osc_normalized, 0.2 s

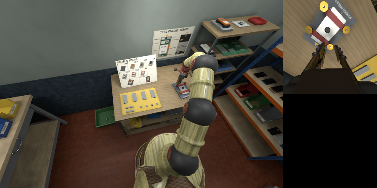R 691 -285 83, 0 0 -100, -82 57 0, 34. Base. Camera 49 180 966, 53 -6 -85, -11 -99 0

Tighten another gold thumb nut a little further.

[0.013, -0.049, 0.014, 0.002, -0.003, 0.474, 0.48, 0.000, 0.000, 0.000]
